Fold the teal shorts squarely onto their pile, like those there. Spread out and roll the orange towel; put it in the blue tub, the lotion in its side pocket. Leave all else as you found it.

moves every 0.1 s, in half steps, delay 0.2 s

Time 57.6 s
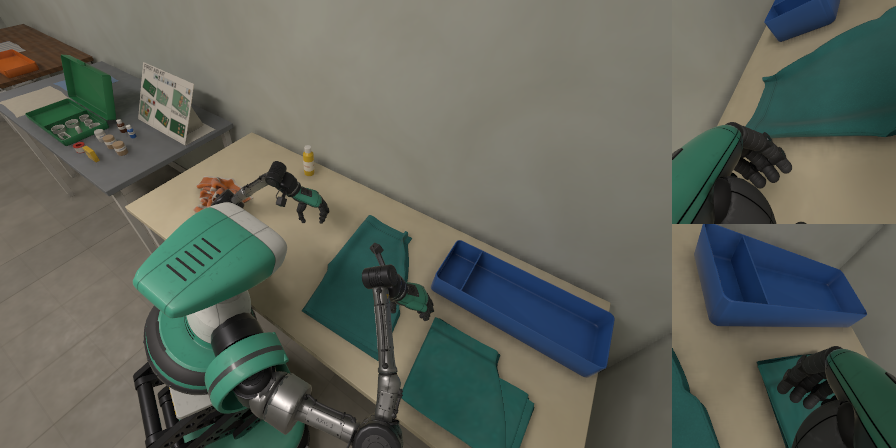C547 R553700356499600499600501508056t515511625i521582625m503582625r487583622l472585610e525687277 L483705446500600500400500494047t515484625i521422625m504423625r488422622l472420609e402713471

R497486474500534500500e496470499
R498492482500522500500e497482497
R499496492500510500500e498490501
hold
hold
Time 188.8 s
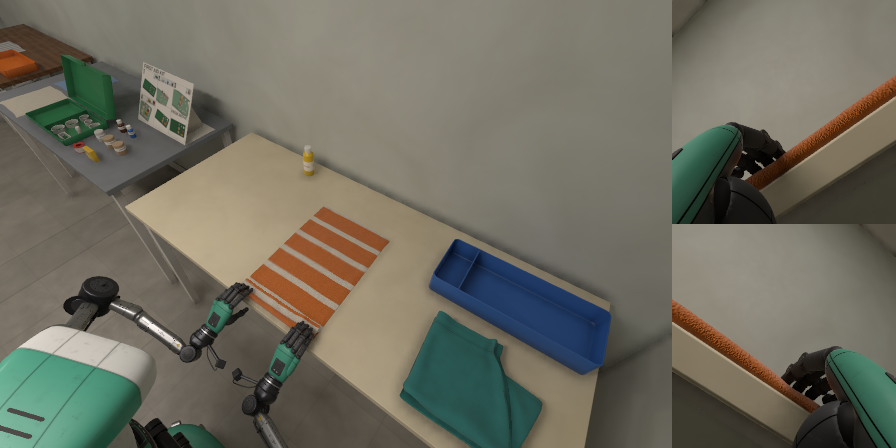C547 R477741355551537578520407531076t515501624i521592625m504592625r487592622l473591609e495724242 L430740386554537576478593470076t515499625i521408626m504408626r487408621l472405607e325716374

R500506500
hold
Lr501500500
Ri499500500 Li500501499m500500499
hold
R496500495501500497500e503498503 L497502497503500497500
R493502492505500496500e501500502 L495502493506500494500i499501500r500501501
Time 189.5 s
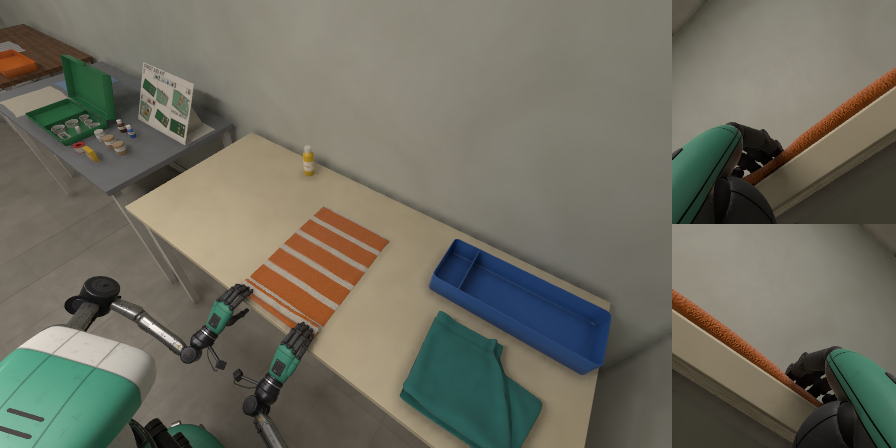C547 R477742355551537578520407531076t515501624i521592625m504592625r487593622l473591609e495724243 L430741386553537576478593470077t515499625i521407625m504407625r488407621l472405607e325716374

R492504490509500495500e498504501 L495504491508502493500
R491502488509500495500 L495502491509502495500
R491504488507500495500 L495504491507500495500i500501501r500502500
R492502490507500495500 L495502493506500494500
R492504490509500495500i501499500 L495502493508500493500m500501501
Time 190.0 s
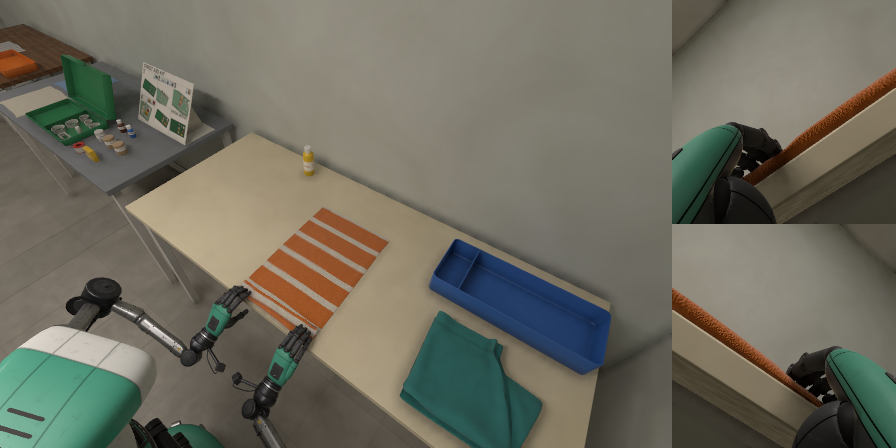C547 R475743353552531579517405526077t515501624i521593625m504593625r487593622l473591609e495725243 L428741384556530577482595476077t515499625i520407625m504407625r488406622l472405607e326718373

R491502488509500495500 L495504493509500495500
R493502488509500495500 L495504491509500495500m500501500
R494504489509500495500i500499501 L495502493506500494500
R492504490509500495500 L495502493506500494500r499501500
R492502490507500495500 L495502493509500495500i501501500
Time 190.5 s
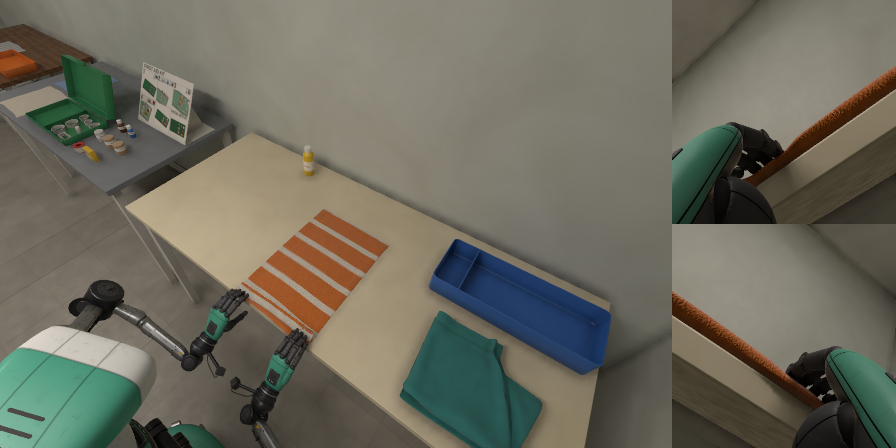C547 R474743350554523581512403519077t515501624i522592625m504593625r487593622l473591609e493727243 L427742383557522579487598482077t515499625i521407626m504407625r488407622l472405607e327720373

R492502490507500495500 L495502491509500495500
R492502490507500495500m500499500r500500499 L495502491506500494500
R495502493505500496500 Li500501500
L499500498502500499500r501500500
Ri499499499m501498500
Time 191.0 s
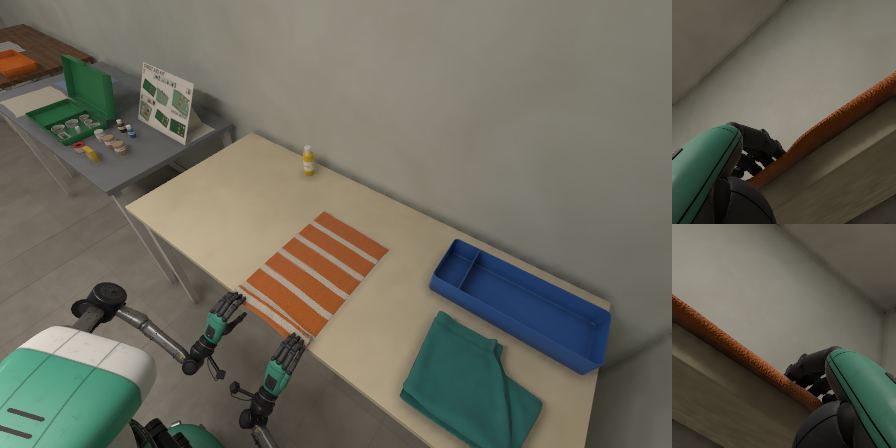C547 R472744348554515583508401513077t515501624i521592626m504593625r487593621l473591609e492729243 L426742381558514580492599488076t515499625i521408626m504408625r487408622l472405607e328722372

Li499500500
Rt500503500m500497500r500497501l500501500 Lt500499500i500502500m500503500r500502500l500502501
R500498500t500504500i500498500m500499500r500494501l500498501 L501496502t500496500m500502500r500505500l500506502
R500496500t501513501i500493501m500496500r500493500l500497501 L501494502t501484500i500509500m500505500r500506500
R500494500t500503500i500495500m500496500r500497500l500499500 L501494502t500498500i500503500r500502500l500502501
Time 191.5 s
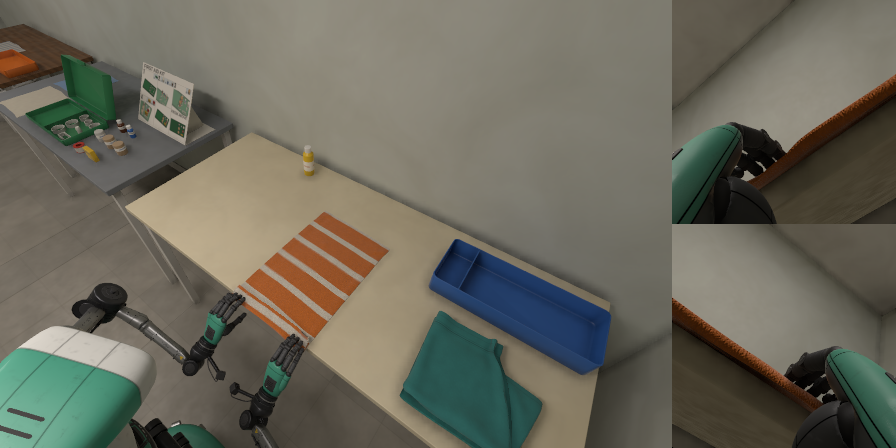C547 R472744347554514583508401512074t515502624i521592625m504592625r487592622l473591608e492729243 L426742381558514580492599489075t515499625i521409625m504409625r488409622l472407608e328722372

R500494500t500512500i500492501m500496500r500495500l500497500 L501494502t500496500i500503500r500504500l500503500
R501494502t500499500i500499500m500498500r500498500l500499500 L501494502t501483498i500511500m500508500r500507500l500507500
R501494502t500501500i500495500m500495500r500495500l500497500 L501492502t500498499i500505500m500505500r500504500l500504500
R501494502500502500500i500497500m500495500 L500494500t500499500i500503500r500504500l500503500
R501494502t500502500i500496500m500495500r500495500l500496500 L500494500t499505500i500502500m500502500l500501500
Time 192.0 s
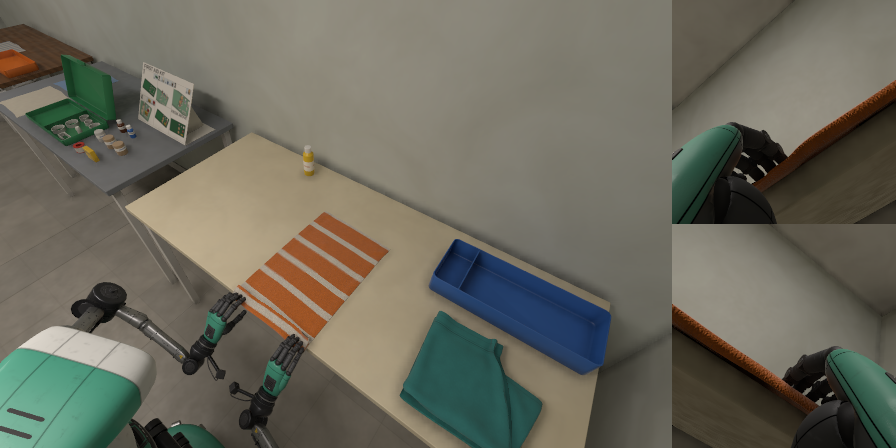C547 R472742348554514583508401512060t515512625i521586626m504588625r487586622l473587609e493728242 L426741381558514580492599489050t516482624i521418626m504416625r488417622l472416609e328721372

R500494500i500496500m500495500 L501494502t500497500i500502500m500501500r500505500l500504500
R500494500t500508499m500498499r500496500l499497500 L501492502t501489499i500505500m500502500
R501492502t501522496i500489499m500494499r500496500l500497500 L500494500t500499500i500503500m500504500r500502500
R501492502t500502500i500496500m500495500r500496500l500496500 L500494500t500491499i500506500r500504500l500504500
R500494500t500497501i500496500r500496500l500496500 L501494502t499502501i500503500m500502500r500502500l500502500
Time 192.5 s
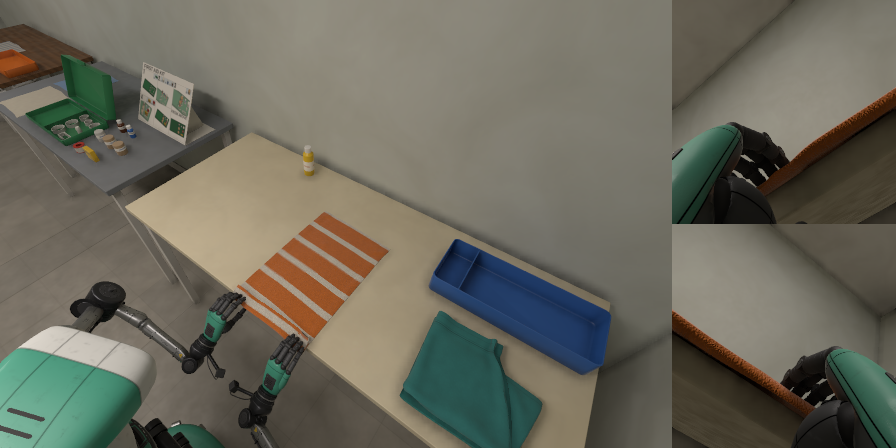C547 R472741348555514582508401512049t515517624i521581626m504582625r487581622l472582609e493728243 L426739381558514580492599488044t516479624i521422626m504419625r488422622l472420609e327720372

R500494500t499495501i500495500m500496500r500495500l500496500 L501492502t500499500i500505500m500505500r500504500l500504500e504494505
R500494500i500495500m500495500r500495500l500497500 L500492500i500503500m500505500e504494505
R500494500t500505500i500497500m500499500r500495500l500496500 L500494500t500497500i500505500m500505500r500505500l500504500e503496503
R500494500502500499500t502519496i500490498m500495499r500495500l500496500 L501494502m500505500l500503500e500496500
R500494500t500503500i500495500m500495500r500496500l500496500 L500494500t501491499i500506499m500502500r500506500l500505500
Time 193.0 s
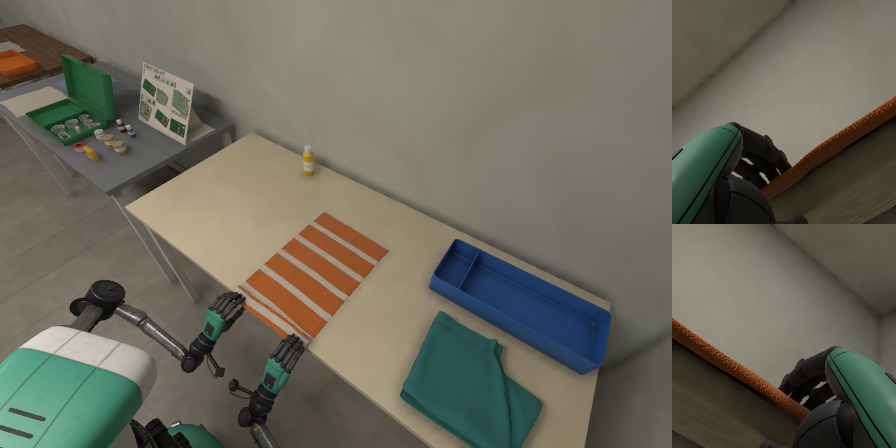C547 R472739348555515582508401512038t515521624i521574626m504575625r487574622l473576609e493728242 L427738382558514580492599488037t515478624i521427626m504426625r488426622l472425609e327719373

R500494500t499499501i500496500r500496500l500497500 L499492498502500499500t500499500i500503500m500502500r500502500l500502500
R499494498502500499500t499496502i500496501m500496501r500495500l500495500 L499494498t500497500i500504500m500505500r500504500l500504500
R499494498i500496500m500495500 L499494498502500499500
R499494496502500499500t501508498i500495499m500497499r500495500l500495500 L499494498502500499500t499497500i500504500m500505500r500505500l500505500
R497494497502500499500t502523493i500487496m500493498r500494500l500495500 L497494497504500499500t500498500m500501500r500504500l500504500
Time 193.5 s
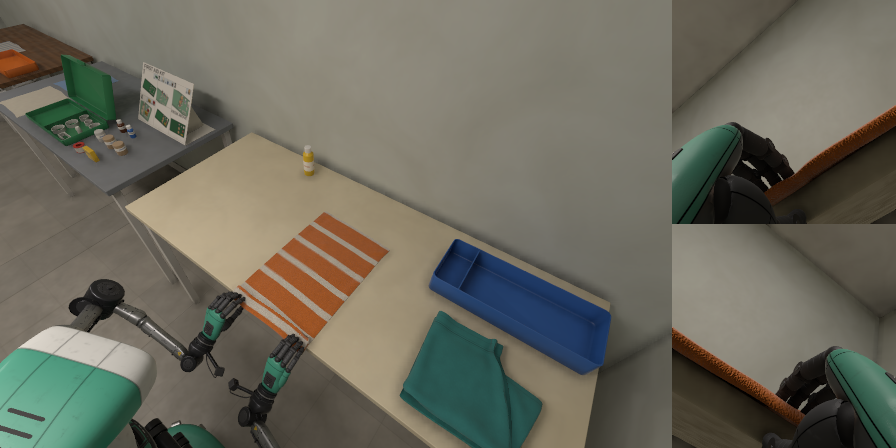C547 R472738348555513582507401511026t515527624i521567626m504569626r487567622l472569609e493727242 L427736381558513580492599489026t516473624i521434626m504432625r488433622l472431609e327719373

R497494497t500503500i500495500m500495500 L497494497t501488497i500507498m500503499r500505500l500506500
R497494497502500499500t499496502 L497494497501500497500t500499500i500503500m500502500r500503500l500503500
R499494496501500497500t499497501i500498500m499500500r500497499l500497500 L499494498501500497500t500501500i500501500m500501500r500502500l500502500
R499496498t502519493i500489496m500494498r500496499l500496500 L499496498t501486495i499508497m500505498r500503500l500503500
R500498500502500499500t504533484i499482492m500490496r500496500l500496500 Lt504468485i499518493m500509496r500503500
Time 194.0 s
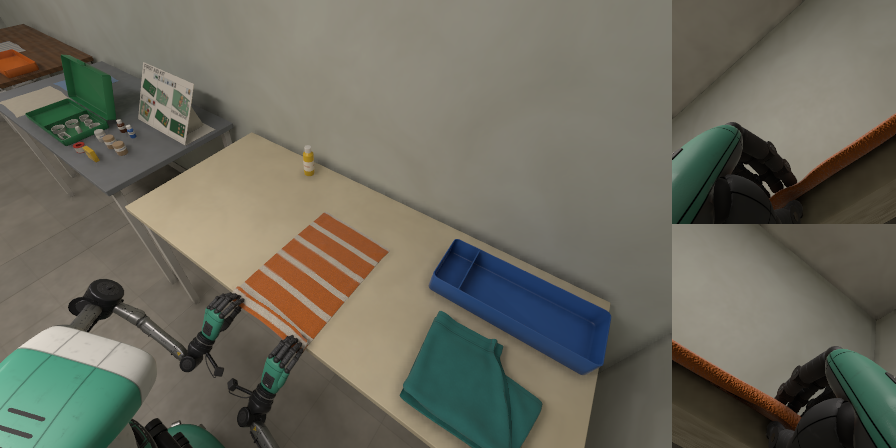C547 R471736347555511583507401509012t515534624i521561625m504562625r487561622l472563609e493727242 L426734381558511581494599491014t516467623i521440625m504436625r488439622l472437609e327719373

Rt503524489i499486494m500493497 Lt505464480i499520491m500511495
Rt503524488i499483493m500494497r500498500l500498500 Li499520491m500508497r500502500l500502500
L500500500t505468482i500521491
R499500498t504529484i499479492m501492497r500498500 Lt506468482i502523491m501507498r500502500l500502500
Rt505532480i498477490m501490496l500499500 L499498498t506468481i502524490m501508498r500503500l500502500
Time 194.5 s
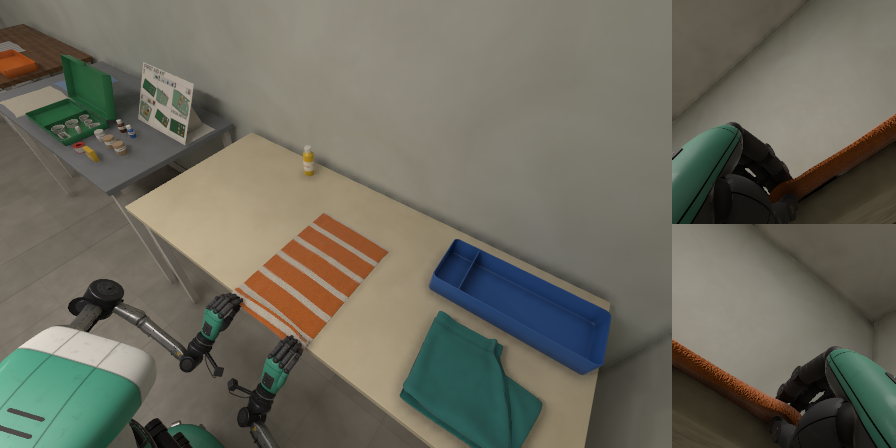C547 R471736347555510583506401508002t516542622i521560625m504559624r487557622l472558609e493727242 L426734381558510581494599492001t514458621i517441624m504443622r488443622l472441609e327719373

Rt505533480i498476490r500497499 Lt506467480i500526489m501509497r500503500l500503500
R499502498t504531481m500489496l500498500 Lt505469482i499525489r500503500l501503500
R499502498r501497499 Lt505468481i499525489m500509496
Rt507531481i498476489m501488495 Lt505466480i498526488m500510496r500502500l500502500
Rl500499500 L498498501t505466479i498527488
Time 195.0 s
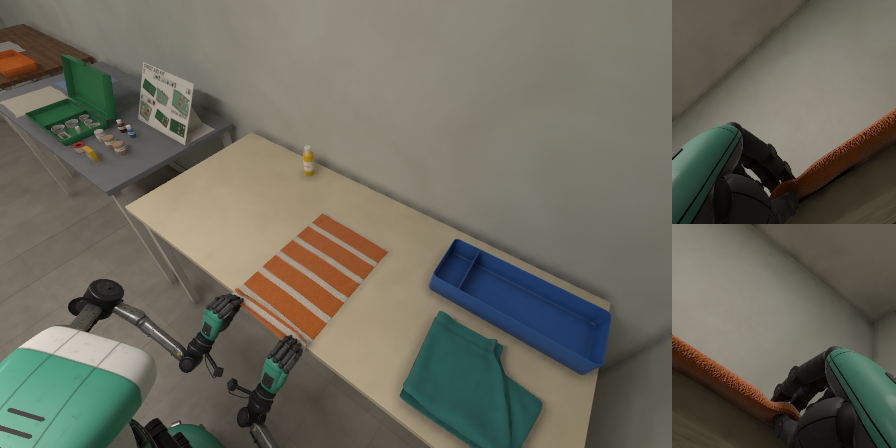C547 R471735347555510583506400508000t513546620i521559625m503559624r487556622l472556609e493727242 L426734380558510581494599492000t516458621i521441625m505443624r488447622l472445609e327719373

R499502498t508531480i499475489r500497500 Lt505465479m500510496
Rt508531480e503494503 Lm500510495r500501499l500501500
Rm501487495 L500500500i497528487
Rt507532480l500499500 Lt505464478m501511495r500502500l500501500
Rr500497499 Ll500501500
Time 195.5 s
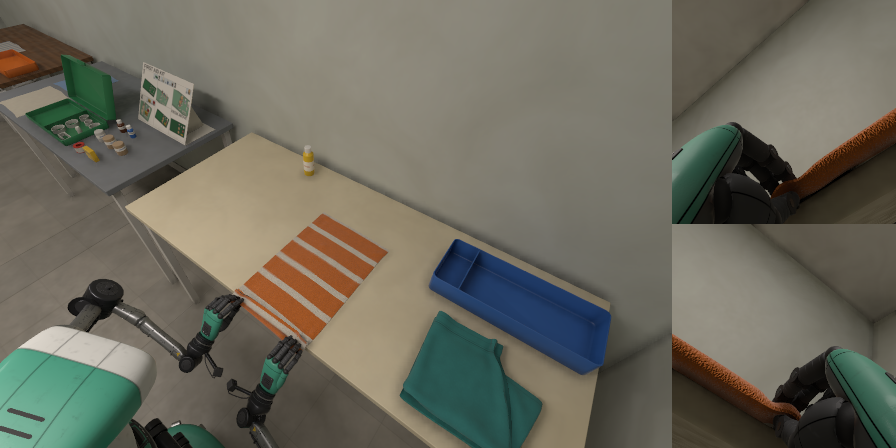C547 R471735347555510583506400508000t514546621i522559625m503559625r487555623l472555609e494726243 L426734380558510581494599492000t517457622i522441626m504445624r488449621l472447609e327718373

Ri497475488 Ll500501500
Rt507533479i497474488 Lt504463477i496529487l500501500
hold
R502502499496500501500t507533479m502486494 L500500500498498501500m501511495r500501500l500501500
R503496501490500508500l501499500 L501494502492498507500t504462477i496529486
R503490503481500513500r501497499 L501488504483500512500t504461476m501511494l500501500
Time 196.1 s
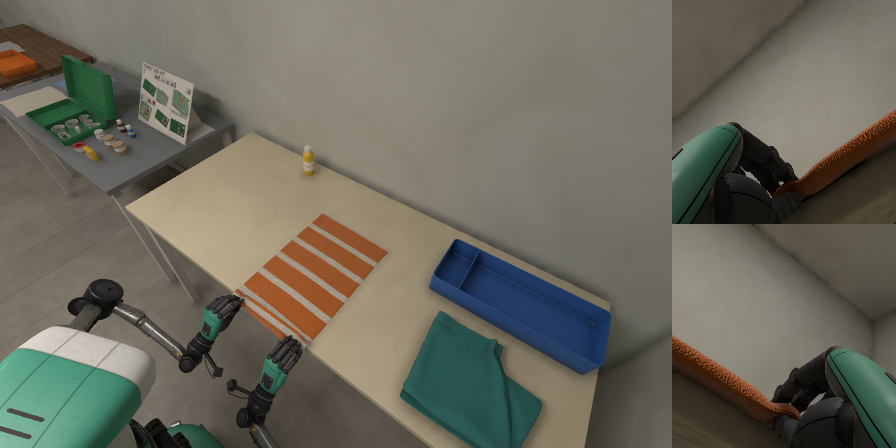C547 R471735347555510583506401509000t514546621i523558626m503559625r487554623l472554609e494726242 L426734380558511581494599491000t517458623i523442627m504446625r488450622l472448609e327718373

R503486503476500515500 L501482504478500516500m501511494r500501500
R503484503474500516500 L501482504476500517500i496530486
R503482503476500517500 L501482504476500517500
R503484503476500517500 L501482504476500517500e487474505
R503482503476500517500 L503482503478500516500m499512494l500501500e489472506
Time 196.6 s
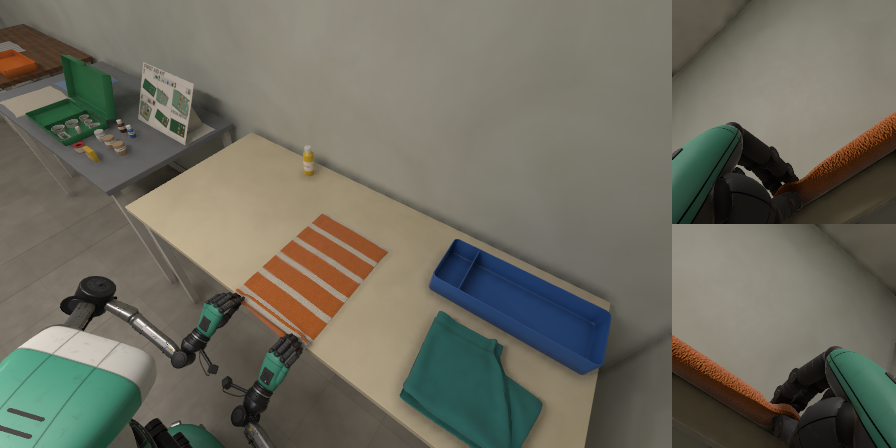C547 R472733348553533578518406527000t514545621i523558626m504558625r488553622l473553609e496722239 L426731381555533577481594473000t517458623i522442627m505446625r488451622l472449609e322714374

R503482503476500515500 L501484504478500516500e491474505
R503482501476500515500 L501484504476500517500r500501500
R501484504476500515500 L501484504476500517500t505460475
R504484505478500516500e509472507 L504484505478500516500i497530485
R505488507478500516500 L505488507478500516500
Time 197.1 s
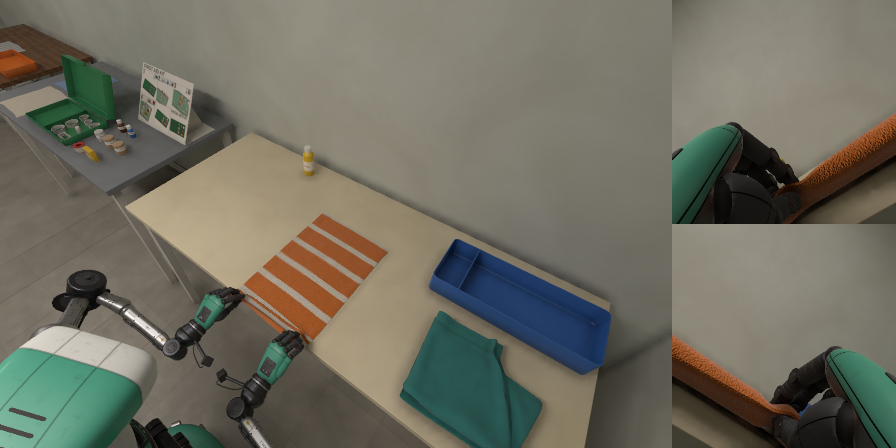C547 R472729348546556569531417547000t514545621i523557626m504558625r488552622l473553609e498717239 L427728382548555568468583455000t517459623i522443627m502448624r488452622l472450609e319707375

R505488507478500515500 L505488507478500516500
R505490507476500515500 L503490508476498517500
R506490506476500515500 L503490509476498517500
R506490506476500515500 L505490509478500516500
R505490507476500515500r500499500 L505490509478500516500
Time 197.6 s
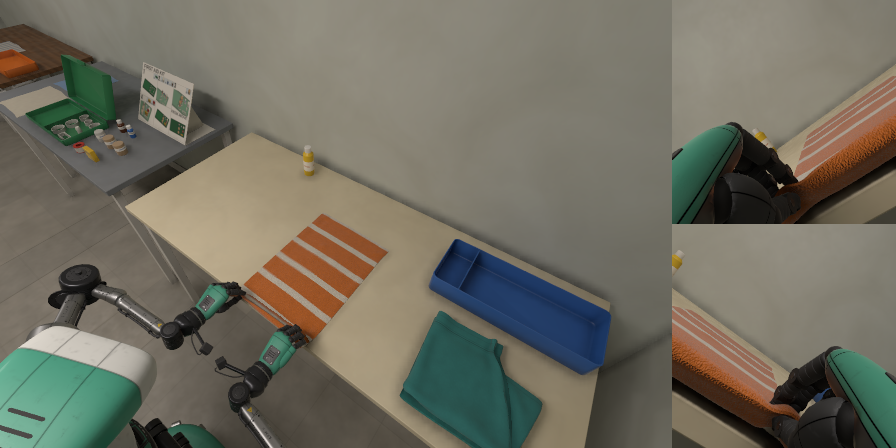C547 R473728350537575555541433562000t514545621i523557626m504558625r488552622l473553609e500711242 L427726383539574555457567439000t517458623i521442627m502448624r488452622l472450609e320702376

R505490509476500517500 L505490509478500516500
R507490508478500516500 L505492509476500517500
R507490508478500515500e505476519 L505492509478500516500e513474506
R505492507476500515500 L505490509478500516500
R505492509476500515500 L506490511478500516500
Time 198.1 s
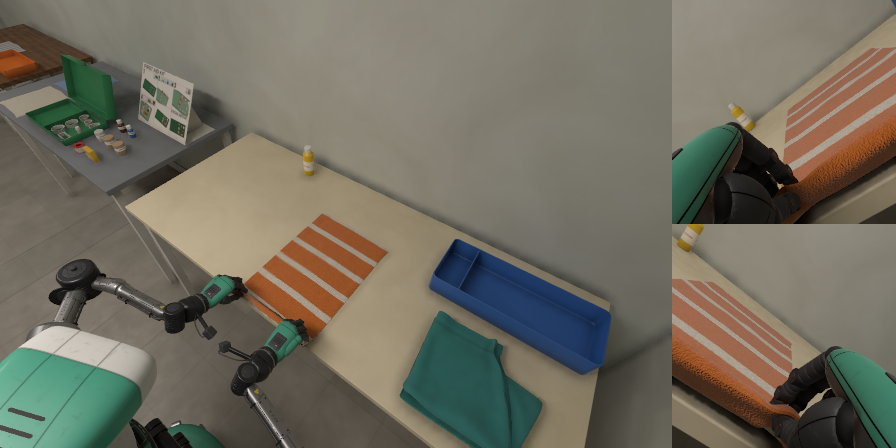C547 R474726351526589539549454574000t514545621i523557626m504558625r488551622l473553609e501706246 L429725384527588538448547428000t517459623i521442627m502448624r488452622l472450609e322697377

R507492508478500516500 L506492511476500517500
R507490508478500516500 L505492509476500517500
R507494508476500515500 L506494511478500516500
R508496510476500515500 L507496512478500516500
R509500512476500515500 L507500512478500516500
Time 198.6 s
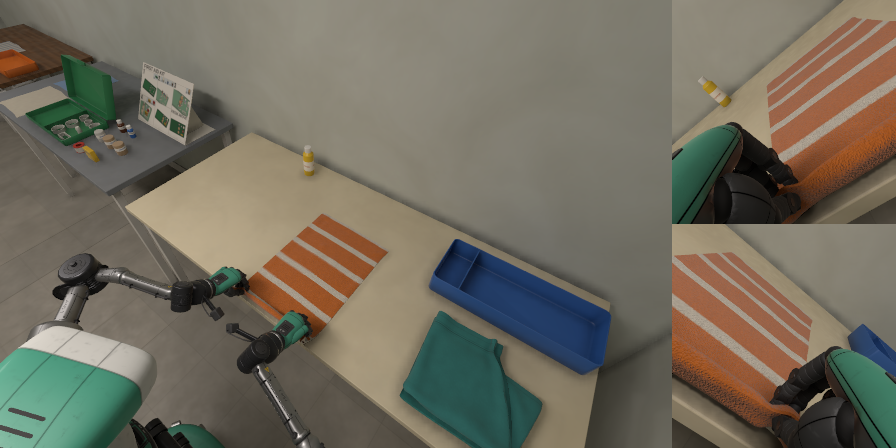C547 R475725353513597519554477581000t514545621i523557626m504558625r488551622l473553609e501703253 L430723386513597519443523421000t517459623i521443627m502448624r488452622l472450609e327693379

R509500512478500515500 L509500512476500517500
R509500512478500515500 L509500514476498517500
R509498512476500517500e495484532 L509500514478498516500
R510500511476500517500 L509500512478500516500e529488502
R510502511478500515500 L507502512478500516500
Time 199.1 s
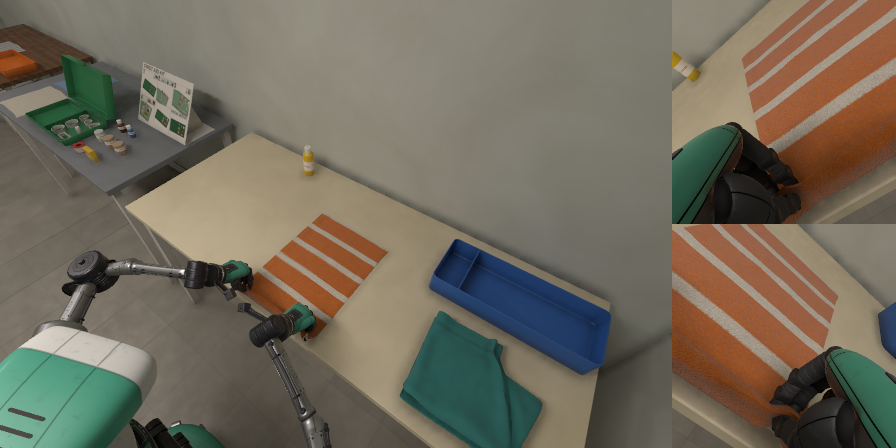C547 R477725355498600498555503583000t514545621i523557626m504558625r488551622l473553609e500700262 L431723388498600498442498418000t517459623i521443627m502448624r488452622l472450609e334691380

R509500512478500515500 L507500512478500516500
R508502510476500515500 L509502512478500516500
R509500512476500515500 L509502512478500516500
R509502512478500515500 L509504512478500516500
R509504512480500514500 L507504512478500516500
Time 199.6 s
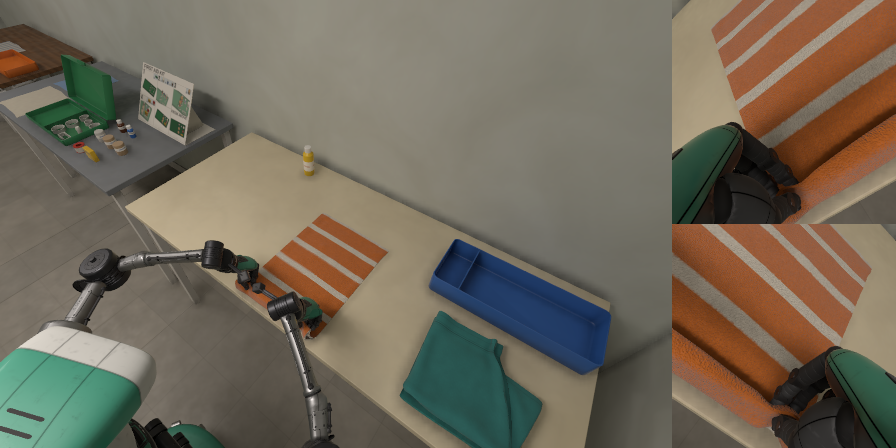C547 R479725358485596476553528580000t514545621i523558626m504558625r488551622l473553609e496698271 L433724391484596478444473422000t517459623i521443627m502448624r488452622l472450609e344689380

R508506510480500514500 L507506512480500514500
R508508510480500514500 L507508512481500513500
R508510510480500514500 L506510511482500515500
R508510510481500513500 L506510511482500515500
R508508510481500513500 L508510510481500513500
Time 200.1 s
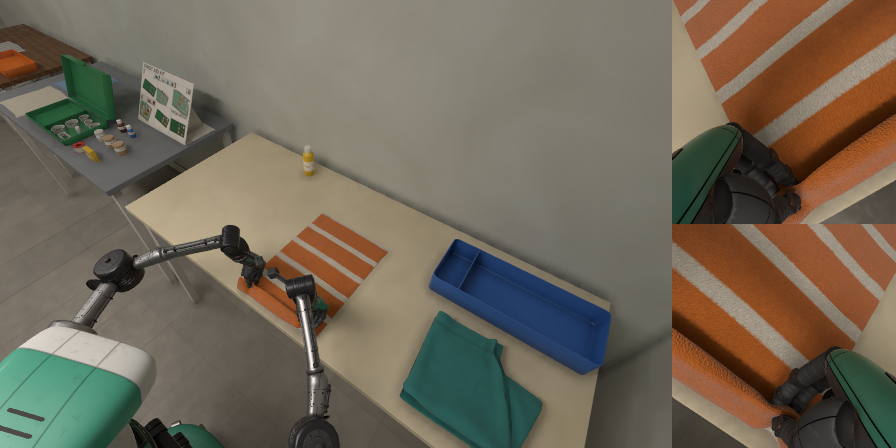C547 R480727360473587459548549572000t514545621i523558626m504558625r488551622l473553609e492696280 L435725393472587461449452429000t517459623i521443627m502449624r488452622l472450609e354689379

R508508510481500511500 L506510511481500513500
R508508510481500511500 L506510511482500515500
R505506507
L501500502497500503500
R499498498500500500500
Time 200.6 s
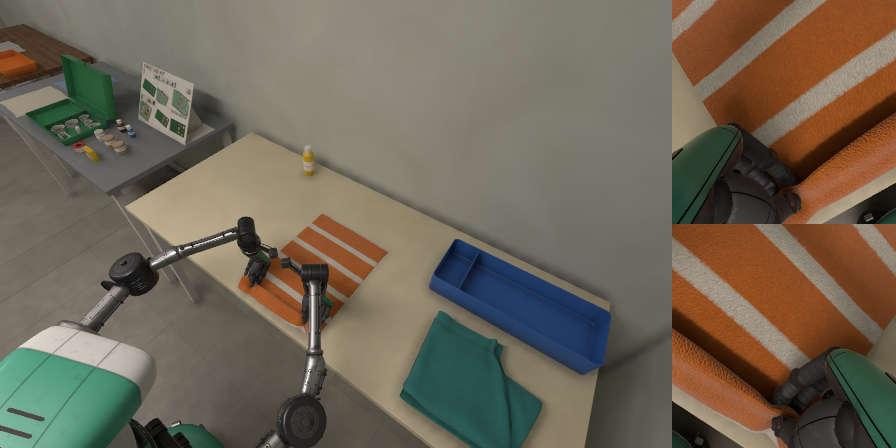C547 R482729362464576446542565563000t514545621i523558626m504558625r488551622l473553609e485694290 L436728395462577448455436438000t517459623i521443627m502449624r488452622l472450609e365689376

R499498498
hold
hold
R503502503 L501502504
R506502506 L505504507
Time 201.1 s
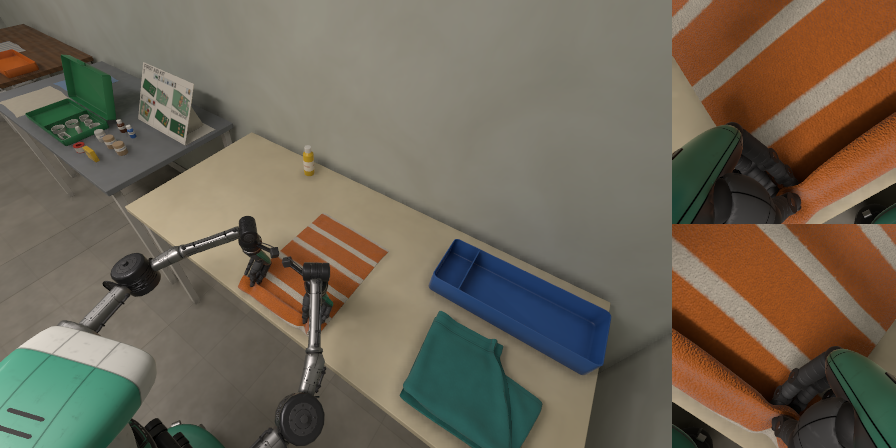C547 R482729362464576446542565563000t514545621i523558626m504558625r488551622l473553609e485694290 L436727395462577448456436438000t517459623i521443627m502449624r488452622l472450609e365689376

R507502508 L506504511
R505502507501498497500 L505504509t505460476
R503500503t505525487i497480492m500490496r500501500l500501500 L504500505t503468483i498523490m502506497r499498500l500498500
R500496500502500499500t502506498i497492497m500496499r500505500l499505500 L500498500t500487495i499511495m502500499r499494500l499495500
R499496498502500499500t500492502i496500499m500501500r500508500l500506500 L499496498501500497500t498504500i499499498m501494501r500492500l500492500
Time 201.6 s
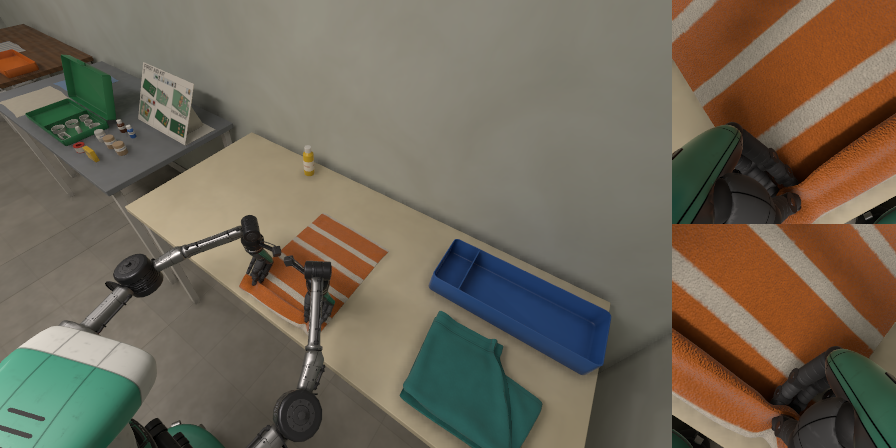C547 R483730364465577446542564564000t515545621i525557626m504558625r488552622l473553609e483693291 L437728397462576448456436438000t517459624i522443627m502448624r488452622l472450609e367689375

R497496497502500499500t500490503m500500499r500506500l500506500 L497496497t497504501i498501499m501496501r500493500
R499496496502500499500t501487502i497503499m500503499r500506500l500506500 L497494497502500499500t497510501i499497499m501492501r500491500l500492500
R499494496502500499500t501491501m500502500r500503500 L499494496502500499500t498507500i500499499m501496500r500495500l500495500
Rt500493500i500505500m500504500r500505500l500505500 Lt499508500i500495499m500495500r500494500l500493500
R497496497502500499500t500498500r500503500 L499496498501500497500t500502500i500498500m500499500r500498500l501497500
